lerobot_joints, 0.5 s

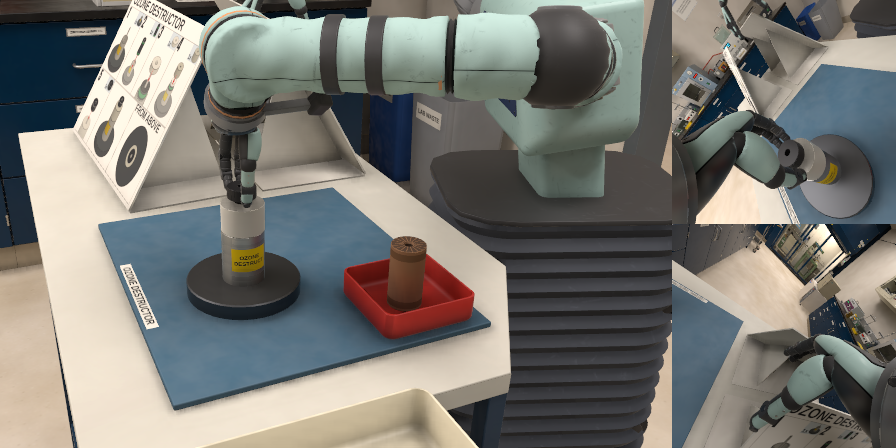R joints 132 41 -87 104 -122 96 -117, 468 31 1114, 0 0 -100, 100 0 0, 81, tips 13 -10 103, 18 89 104, 3 90 105. L joints 88 91 -78 87 -67 82 90, 507 362 1006, -1 1 -100, -27 96 1, 41, tips 13 -12 104, 18 -66 105, 3 -66 106. Torso joints 207. Base. Camera 456 1152 1341, -7 -90 -43, -100 6 3
{"right_j1.pos": 132.2, "right_j2.pos": 41.4, "right_j3.pos": -87.2, "right_j4.pos": 104.4, "right_j5.pos": -122.1, "right_j6.pos": 96.1, "right_j7.pos": -116.5, "right_grip.pos": 100, "right_thumb_x.pos": 12.6, "right_thumb_y.pos": -10.3, "right_thumb_z.pos": 103.3, "right_index_x.pos": 17.8, "right_index_y.pos": 89.0, "right_index_z.pos": 104.3, "right_middle_x.pos": 3.4, "right_middle_y.pos": 89.6, "right_middle_z.pos": 105.3, "left_j1.pos": 88.3, "left_j2.pos": 90.9, "left_j3.pos": -78.5, "left_j4.pos": 86.7, "left_j5.pos": -67.4, "left_j6.pos": 82.3, "left_j7.pos": 90.2, "left_grip.pos": 51, "left_thumb_x.pos": 12.5, "left_thumb_y.pos": -12.0, "left_thumb_z.pos": 104.3, "left_index_x.pos": 17.7, "left_index_y.pos": -66.1, "left_index_z.pos": 105.5, "left_middle_x.pos": 3.2, "left_middle_y.pos": -66.0, "left_middle_z.pos": 105.6, "t1.pos": 206.9, "forward.pos": 0.0, "left.pos": 0.0, "turn_left.pos": 0.0}

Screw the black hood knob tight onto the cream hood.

{"right_j1.pos": 132.2, "right_j2.pos": 41.3, "right_j3.pos": -87.3, "right_j4.pos": 104.3, "right_j5.pos": -122.1, "right_j6.pos": 96.1, "right_j7.pos": -116.6, "right_grip.pos": 100, "right_thumb_x.pos": 12.6, "right_thumb_y.pos": -10.3, "right_thumb_z.pos": 103.3, "right_index_x.pos": 17.8, "right_index_y.pos": 89.0, "right_index_z.pos": 104.3, "right_middle_x.pos": 3.4, "right_middle_y.pos": 89.6, "right_middle_z.pos": 105.3, "left_j1.pos": 87.0, "left_j2.pos": 97.3, "left_j3.pos": -77.8, "left_j4.pos": 97.9, "left_j5.pos": -69.6, "left_j6.pos": 63.7, "left_j7.pos": 120.9, "left_grip.pos": 52, "left_thumb_x.pos": 12.1, "left_thumb_y.pos": -11.3, "left_thumb_z.pos": 104.3, "left_index_x.pos": 17.7, "left_index_y.pos": -66.7, "left_index_z.pos": 105.4, "left_middle_x.pos": 3.1, "left_middle_y.pos": -66.3, "left_middle_z.pos": 105.6, "t1.pos": 206.8, "forward.pos": 0.2, "left.pos": 0.0, "turn_left.pos": 0.0}
